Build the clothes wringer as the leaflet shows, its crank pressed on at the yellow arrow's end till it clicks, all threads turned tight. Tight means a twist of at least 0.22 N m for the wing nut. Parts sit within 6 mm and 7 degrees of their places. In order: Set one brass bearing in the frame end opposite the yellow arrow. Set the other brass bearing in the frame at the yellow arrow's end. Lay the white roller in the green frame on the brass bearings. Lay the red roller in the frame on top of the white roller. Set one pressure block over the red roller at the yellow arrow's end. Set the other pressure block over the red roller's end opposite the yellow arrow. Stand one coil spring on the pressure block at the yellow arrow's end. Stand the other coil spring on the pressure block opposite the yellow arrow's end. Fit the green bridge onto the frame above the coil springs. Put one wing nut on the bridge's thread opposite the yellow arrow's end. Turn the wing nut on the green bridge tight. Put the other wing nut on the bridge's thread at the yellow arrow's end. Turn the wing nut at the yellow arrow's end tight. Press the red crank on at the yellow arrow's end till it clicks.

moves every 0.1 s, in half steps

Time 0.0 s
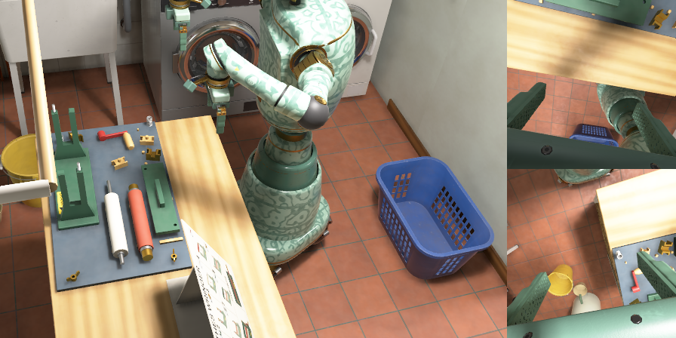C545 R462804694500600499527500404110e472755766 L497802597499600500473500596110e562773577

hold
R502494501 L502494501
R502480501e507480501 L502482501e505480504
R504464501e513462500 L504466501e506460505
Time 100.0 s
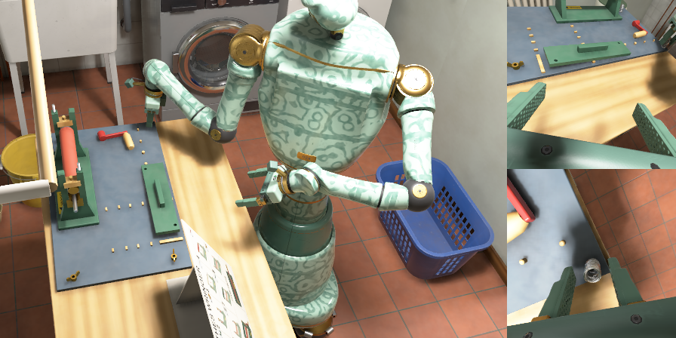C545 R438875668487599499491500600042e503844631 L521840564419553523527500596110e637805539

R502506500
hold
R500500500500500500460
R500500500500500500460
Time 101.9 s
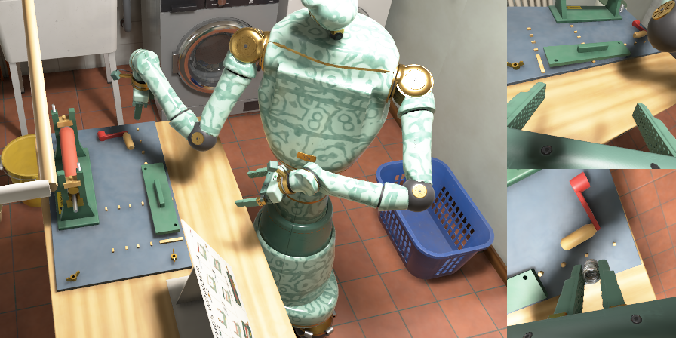C545 R431850646487599498487500599019e487831607 L521840564419553523527500596110e637806539

R466444405500494500500
R468444406500494500500
R468444406
R468444406500496502500e493446445
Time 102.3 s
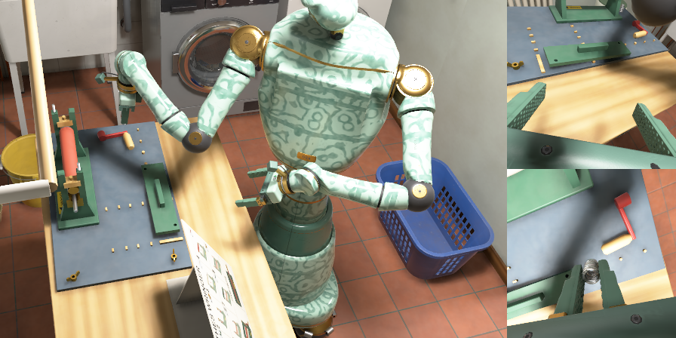C545 R424838626487599498484500599019e484820594 L521840564419553523527500596110e637806539

R466446405500494502500
R468444406500494500500
R468444406498494500500
R468446406e491442463
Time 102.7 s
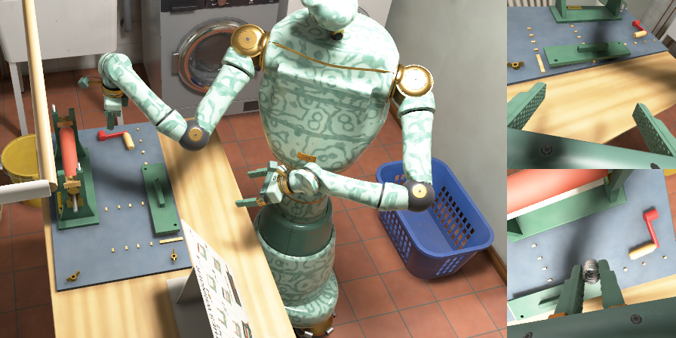C545 R417828609487599498480499598019e482809585 L521840564419553523527500596110e637806539

R467448403500496502500e493440466
R467450401500494502500e491444474
R465454401500494502500
R465460401498494502500
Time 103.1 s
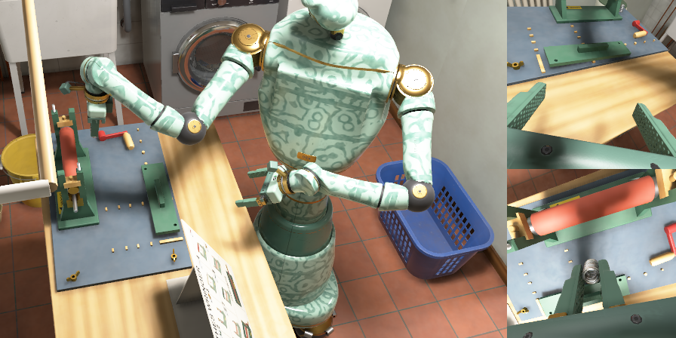C545 R409817586487599498476499597019e479797579 L521840564418553523527500596110e637805539

R464468399498494502500
R464480395498494502500
R465492399498494502500
R470504416
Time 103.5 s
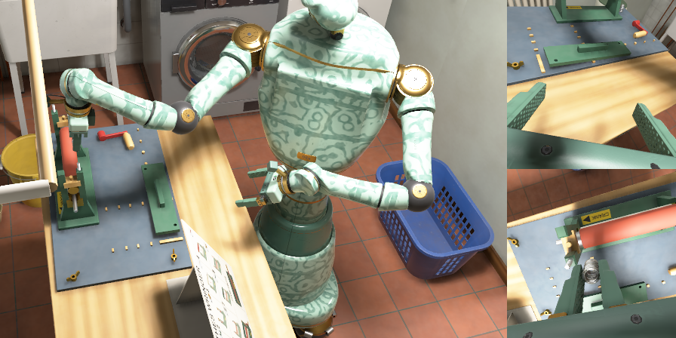C545 R402812565487599497473499596019e473787580 L521840564419553523527500596110e637806539

R478510438498496502500
R488510467
hold
hold
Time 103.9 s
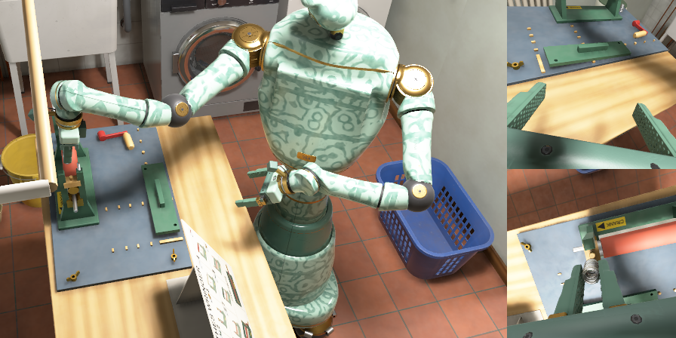C545 R398813556486599497471499596019e470785582 L521840564419553523527500596110e637805539

R502500500
hold
hold
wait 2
R502498502
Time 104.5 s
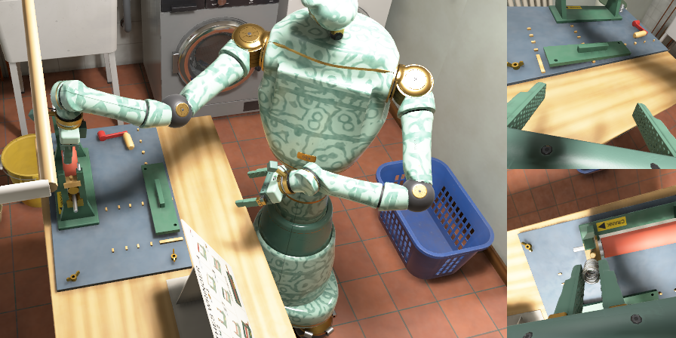C545 R399814556486599496471500596019e470785582 L521840564419553523527500596110e637805539

R501498504
hold
hold
hold
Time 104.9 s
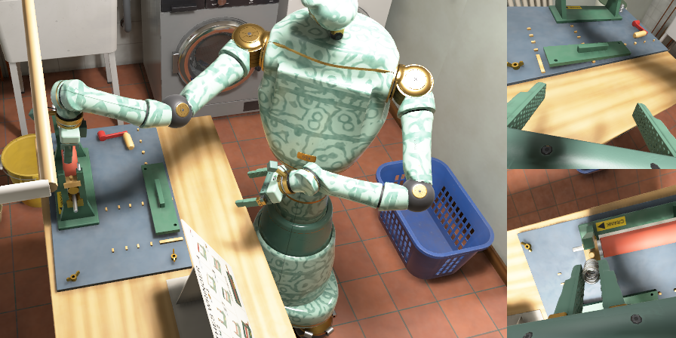C545 R399813557486599496471500596019e470785582 L521840564419553523527500596110e637805539

R500518500
R502536498498500498500
R502546498
R500542500
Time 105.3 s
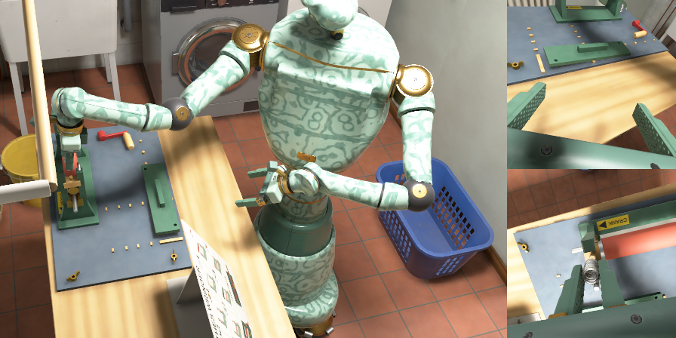C545 R399821556488599496471500596019e470789583 L521840564419553523527500596110e637805539

R500536500
R502530502
R502524502
R500518500
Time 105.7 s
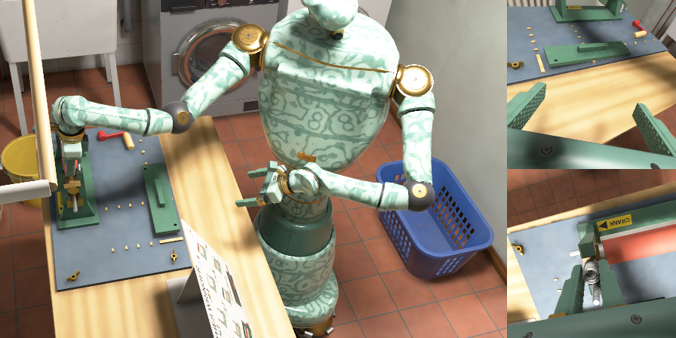C545 R399827556488599496471501596019e471793584 L521840564419553523527500596110e637805539

R500516500
R500514500
R502514502
R502512502
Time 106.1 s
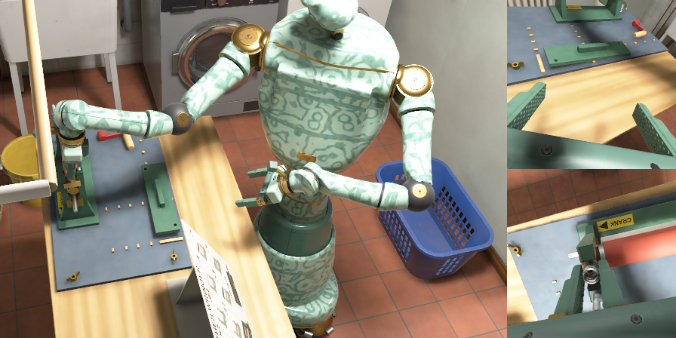C545 R399830557488599496471501596019e471795585 L521840564419553523527500596110e637805539

R502508500
R500502500
hold
hold
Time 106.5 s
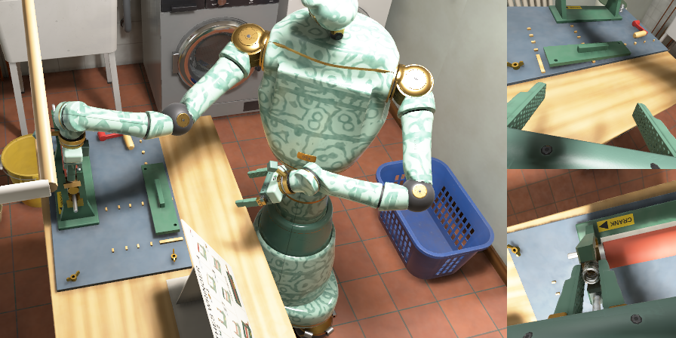C545 R399831556488599496471501596019e471796585 L521840564419553523527500596110e637805539

hold
R500500500500500500518
hold
hold
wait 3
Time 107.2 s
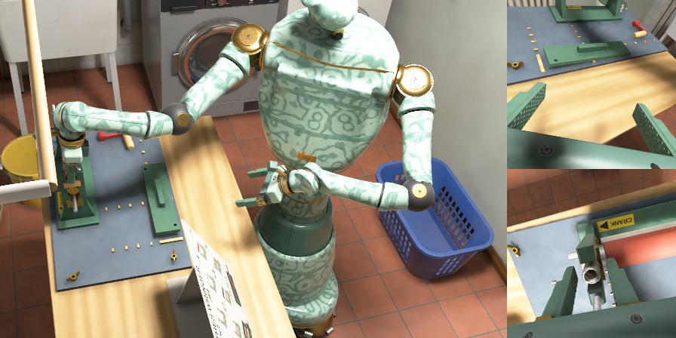C545 R399831556488599496471501596037e470796585 L521840564419553523527500596110e637805539

R505472503
R507442504500502500505
R509418504498506500500
R509408506496514501500
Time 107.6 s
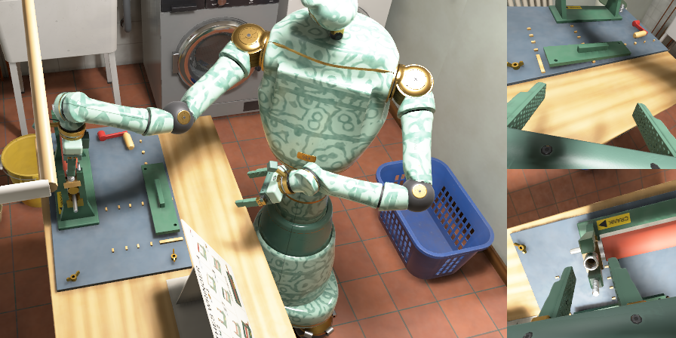C545 R400824557487599495472501596042e471791582 L521840564419553523527500596110e637805539

R505406517492534500500
R497416536487554502500
R488448569485564501500
R482478596484568501500
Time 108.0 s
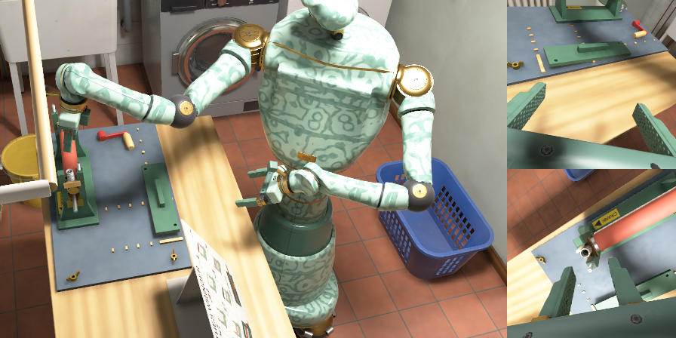C545 R400806562484598492499508600042e473782579 L521840564419553523527500596110e637805539

R479498612482568498500
R480508616482564498500
R480514616482560498500
R481516614482558496500
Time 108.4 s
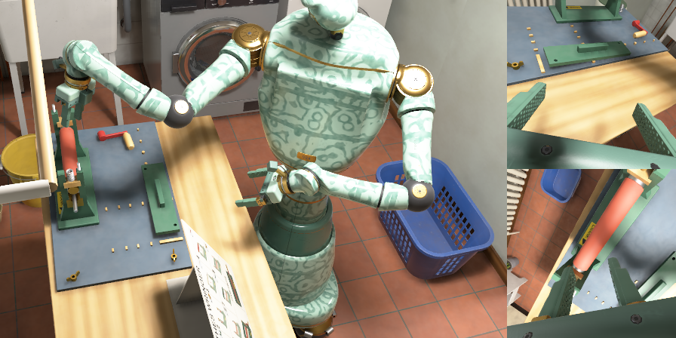C545 R396806587480597486549522584042e470785581 L521840564419553523527500596110e637805539

R479516614482558496500
R479516614482558496500
R479520612482558496500
R480524610481560494500
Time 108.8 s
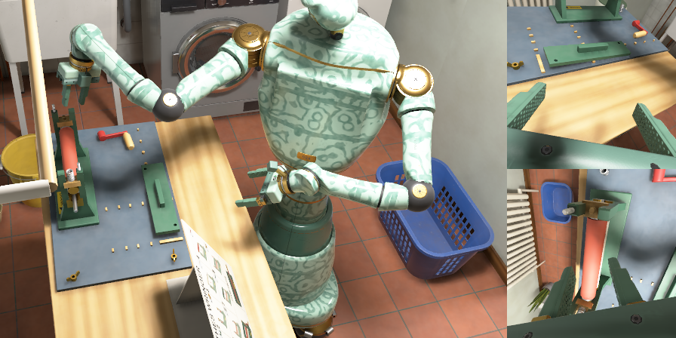C545 R391810611476595482579530553042e463785588 L521840564419553523527500596110e637805539

R476534605477562493500
R471544600475566493500
R466558587473568492500
R463572572473570490500
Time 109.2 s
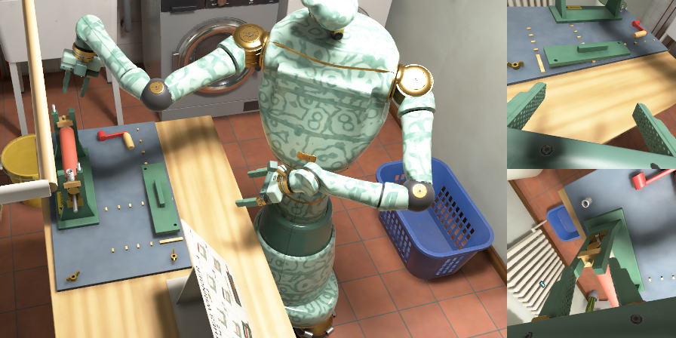C545 R386819631472593477595530505042e455785598 L521840564419553523527500596110e637805539

R461586553471570490500
R458596536471568490500
R458602518471562490500
R457604501474558489500
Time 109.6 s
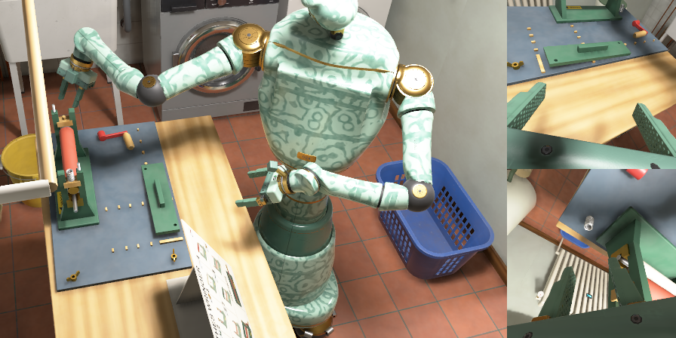C545 R377839640467590472588518455042e451791609 L521840564419553523527500596110e637805539

R461600490476552489500
R464594485479544492500
R472574486485534495500
R482554488489524496500
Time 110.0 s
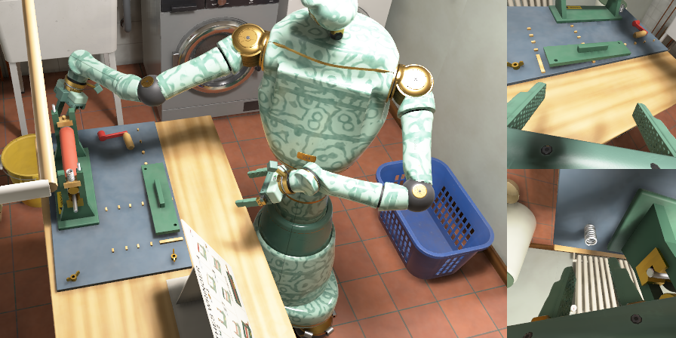C545 R370858638464588469569503428042e450798617 L521840564419553523527500596110e637805539

R491528492494514499500
R497510495498504500500
R500500498
hold
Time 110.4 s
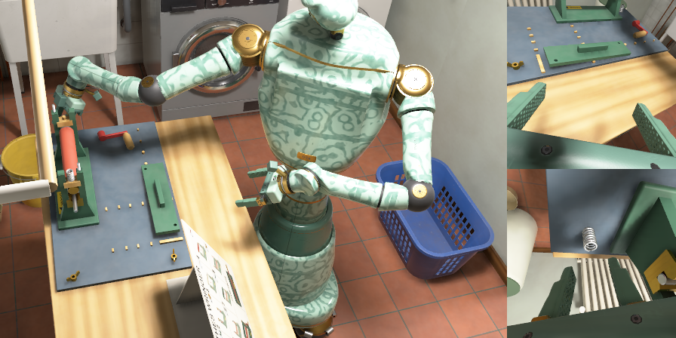C545 R368861637463587468565500424042e450799619 L521840564419553523527500596110e637805539

R502502500
R501520496
R501538494
R501546496
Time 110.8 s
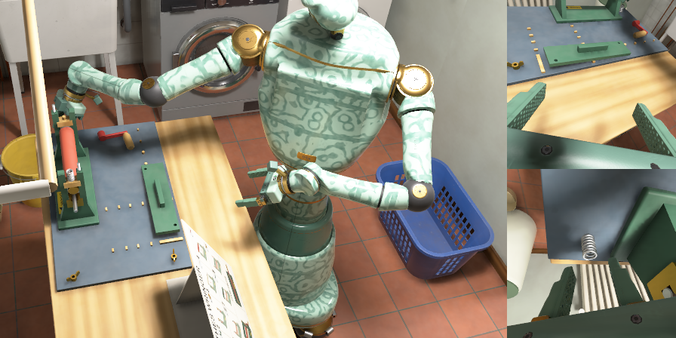C545 R368867636463588468565500424042e451801620 L521840564419553523527500596110e637805539

R502544500
R502538502
R502530502
R500516500
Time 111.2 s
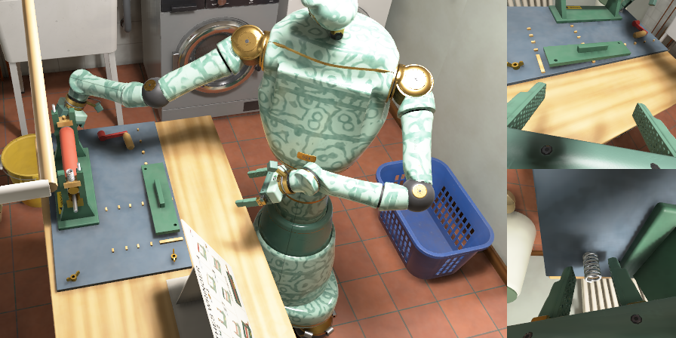C545 R368874636463587468565500424042e452805624 L521840564419553523527500596110e637805539

hold
hold
R502498500500500500460
R502500500500500500460
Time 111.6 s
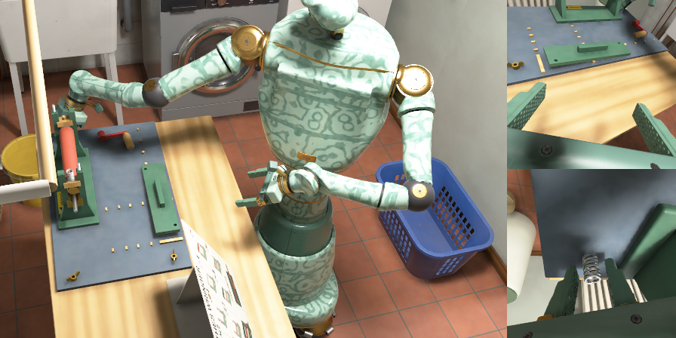C545 R368875636463587468565500424021e452806624 L521840564419553523527500596110e637805539

R500500500500500500466
hold
hold
hold
R501476506
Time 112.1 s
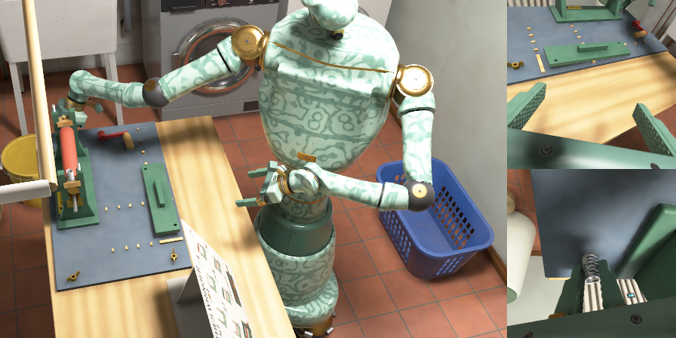C545 R368874636463588468565500424019e452806624 L521840564419553523527500596110e637805539

R500448510
R502426511
R506414509500502500500
R513402509
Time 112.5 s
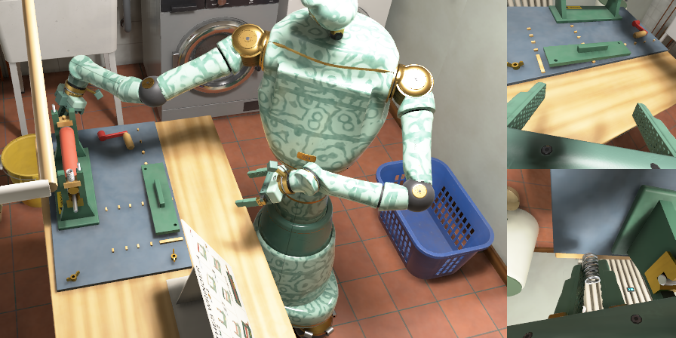C545 R369859638463587469564500423019e450799618 L521840564419553523527500596110e637805539

R517394508500502500500
R519390506500504500500
R520390504500506500500
R520390500500508498500e497430465
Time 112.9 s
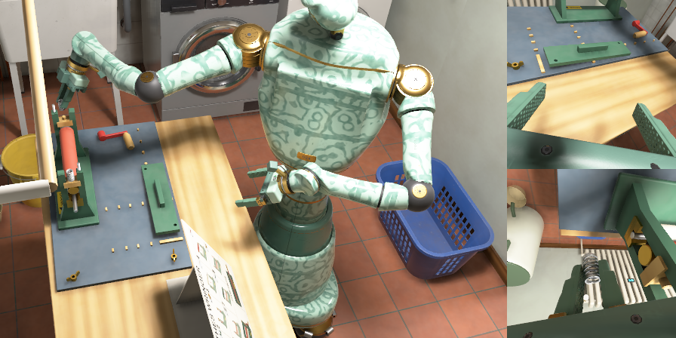C545 R373836639461587471561501421019e450788609 L521840564419553523527500596110e637805539

R518392491498512498500
R518396473498522498500
R517406455500532500500
R518430432500536500500
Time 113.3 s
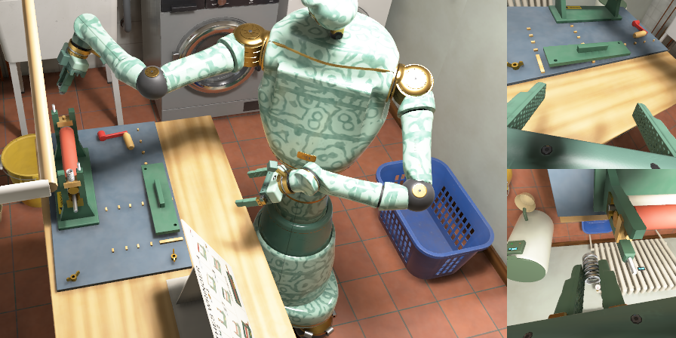C545 R376818635458588477549500413019e453776599 L521840564419553523527500596110e637805539

R520458420500536502500
R519482428500528502500
R516496444498518502500
R508500471498510500500
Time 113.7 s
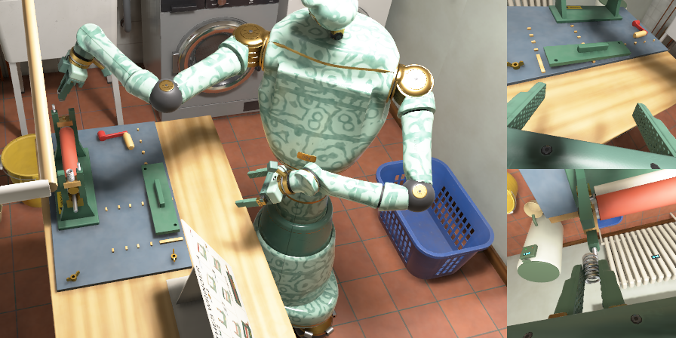C545 R380812620454587485530500405019e463776586 L521840564419553523527500596110e637805539

R504500491
hold
hold
hold
R498518500500498500500
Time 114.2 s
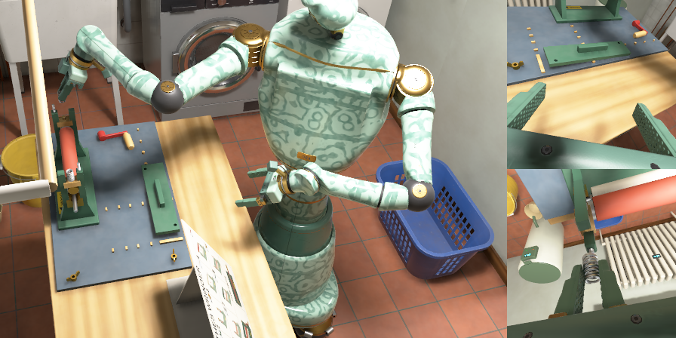C545 R380812619454587486529500404019e464776585 L521840564419553523527500596110e637805539

R496538499
R494546499
R496544497
R500538498
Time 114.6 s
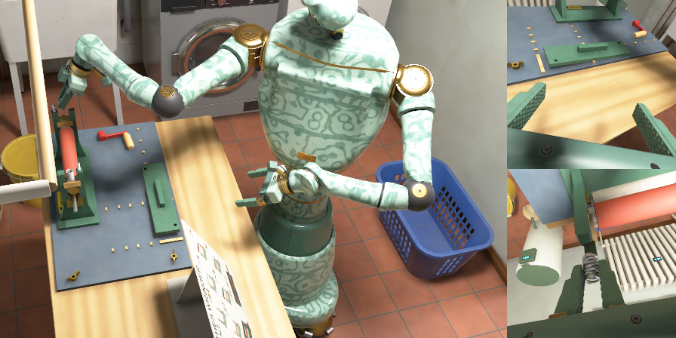C545 R379821618454588485529500404019e464781586 L521840564419553523527500596110e637805539

R502532500
R502524502
R502520502
R500516500
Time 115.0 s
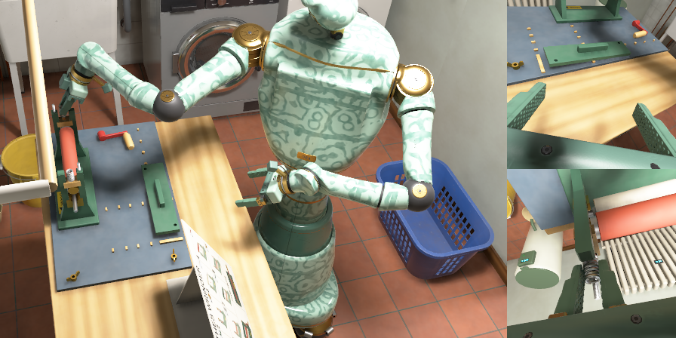C545 R380827618454587485529500404019e465785586 L521840564419553523527500596110e637805539

R500514500
R500514500
R502514500
R502508500
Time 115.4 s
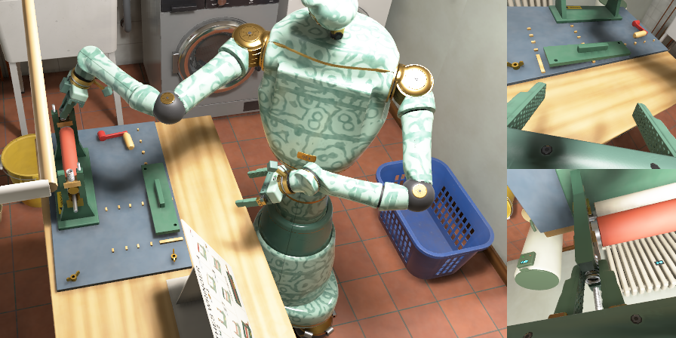C545 R379830618454587485529500404019e465787586 L521840564419553523527500596110e637805539

hold
hold
hold
hold
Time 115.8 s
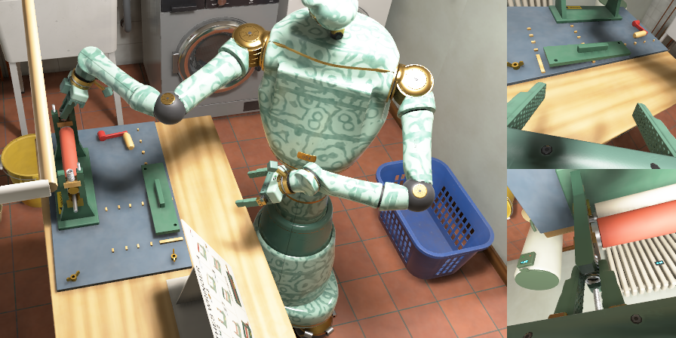C545 R380830618454587485529500404019e465787586 L521840564419553523527500596110e637805539

R500502500500498500518
hold
hold
hold
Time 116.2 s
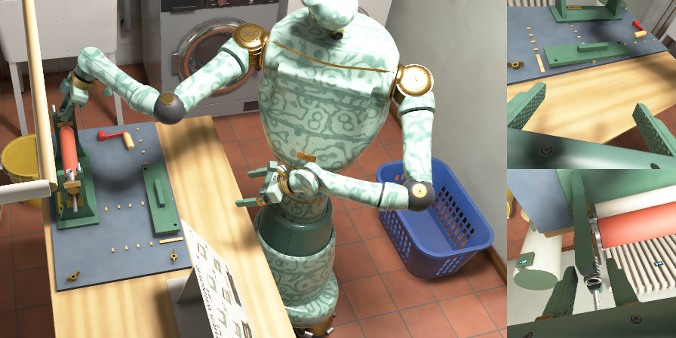C545 R379831618454587485530500405037e465787587 L521840564419553523527500596110e637805539

hold
hold
R511478504
R525456507500500500507
R544442505500494498500
